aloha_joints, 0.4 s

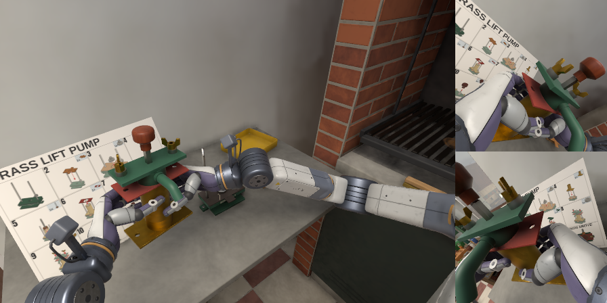R joints 58 14 -55 100 -137 45 -87, 569 169 205, -8 94 -34, 100 9 0, 52, tips 14 13 124, 20 80 126, 3 80 126, -13 76 122, -28 76 109. L joints 21 39 0 117 76 -48 68, 567 191 243, 21 -97 -10, -98 -21 -1, 51, tips 15 -13 124, 20 -79 125, 3 -79 126, -14 -78 122, -28 -73 109. Torso joints 586. Base. Camera 156 277 592, 68 -48 -55, -59 -81 -3
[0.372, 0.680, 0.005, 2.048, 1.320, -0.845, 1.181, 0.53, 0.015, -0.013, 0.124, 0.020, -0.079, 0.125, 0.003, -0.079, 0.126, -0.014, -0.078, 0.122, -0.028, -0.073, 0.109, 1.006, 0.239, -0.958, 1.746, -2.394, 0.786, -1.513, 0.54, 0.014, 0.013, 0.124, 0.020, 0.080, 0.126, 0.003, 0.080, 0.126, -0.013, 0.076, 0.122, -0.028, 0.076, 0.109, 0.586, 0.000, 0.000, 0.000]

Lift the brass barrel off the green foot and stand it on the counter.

[0.177, 0.615, 0.002, 1.989, 1.400, -0.720, 0.916, 0.38, 0.024, -0.057, 0.110, 0.020, -0.054, 0.120, 0.004, -0.064, 0.122, -0.013, -0.071, 0.121, -0.028, -0.073, 0.109, 0.857, 0.265, -1.019, 1.700, -2.475, 0.620, -1.566, 0.39, 0.022, 0.058, 0.109, 0.021, 0.055, 0.120, 0.004, 0.066, 0.122, -0.012, 0.071, 0.121, -0.028, 0.076, 0.109, 0.587, 0.000, 0.000, 0.000]
